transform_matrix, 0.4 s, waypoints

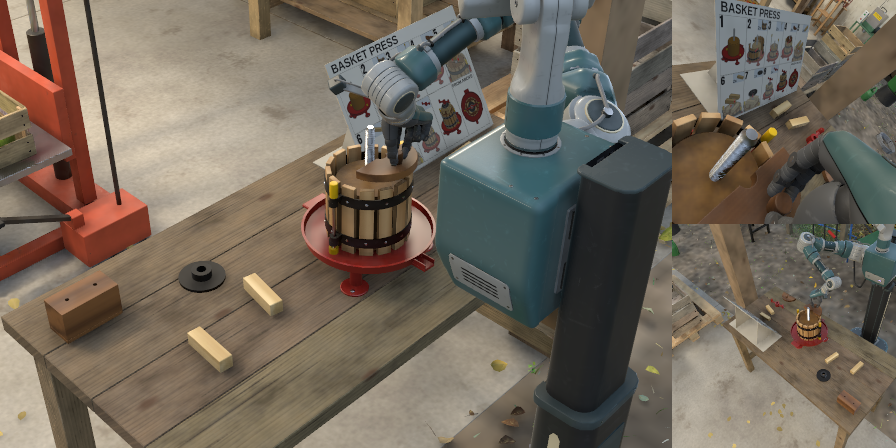R 445 -187 269, 3 0 -100, 37 -93 1, 12, tips 15 31 124, 24 57 126, 6 59 125, -10 43 56, -22 42 51. Base. Camera -573 988 1258, 57 -57 -59, -71 -71 0
matrix: 0.928 0.371 0.029 0.445 0.371 -0.928 0.001 -0.187 0.027 0.010 -1.000 0.269; gripper: 0.012; thumb: 0.015 0.031 0.124; index: 0.024 0.057 0.126; middle: 0.006 0.059 0.125; ring: -0.010 0.043 0.056; little: -0.022 0.042 0.051
base: 0.000 0.000 0.000

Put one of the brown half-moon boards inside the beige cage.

matrix: 0.927 0.373 0.033 0.454 0.373 -0.928 -0.002 -0.188 0.029 0.014 -0.999 0.263; gripper: 0.000; thumb: 0.015 0.043 0.121; index: 0.023 0.052 0.124; middle: 0.006 0.053 0.123; little: -0.021 0.042 0.051
